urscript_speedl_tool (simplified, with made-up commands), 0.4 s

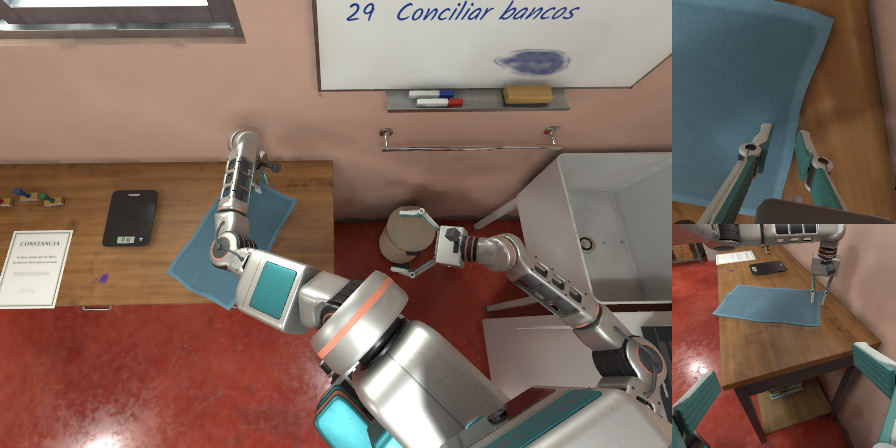R 172 869 231, -84 48 23, 18 -16 97, 144. L -276 1105 510, -2 100 -4, 47 5 88, 29. Camera 1942, 0 95 31, 100 0 0

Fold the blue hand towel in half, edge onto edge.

right: speedl(in_tool([0.000, 0.000, 0.000, 0.00, 0.00, 0.00]), a=5)
right: rq_move(0)
left: speedl(in_tool([-0.001, 0.003, 0.000, 0.02, 0.00, 0.00]), a=5)
left: rq_move(204)
